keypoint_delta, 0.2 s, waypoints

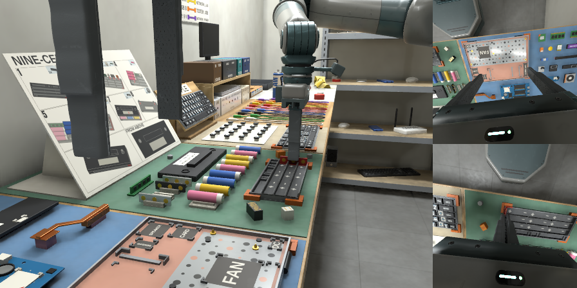R 177 249 829, 0 100 0, -31 0 -95, 2. L -68 63 317, 0 100 0, -28 0 -96, 128. Base. Camera 277, 0 26 97, 100 1 0

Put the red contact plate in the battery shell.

R500502501498501495501501504 L500500500 B500500500
